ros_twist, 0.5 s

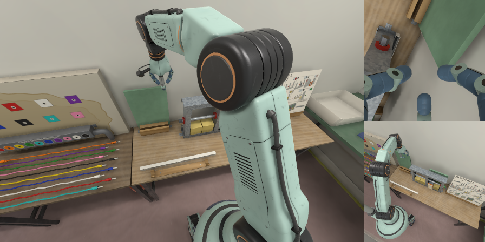R 593 171 396, 23 -6 -97, 97 -5 23, 36, tips 0 -26 147, 23 13 147, -22 13 147. Base. Head -12 50. Camera 45 194 759, 63 -13 -77, -21 -98 0

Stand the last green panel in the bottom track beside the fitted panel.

twist: {linear: {x: 0.091, y: 0.169, z: -0.050}, angular: {x: 0.06, y: -0.13, z: 0.10}}
gripper: {position: 0.036}
thumb: {thumb_x: 0.000, thumb_y: 0.000, thumb_z: 0.000}
index: {index_x: 0.000, index_y: 0.000, index_z: 0.000}
middle: {middle_x: 0.000, middle_y: 0.000, middle_z: 0.000}
cmd_vel: {linear: {x: 0.000, y: 0.000}, angular: {z: 0.000}}
head: {pan: 0.00, tilt: 0.00}
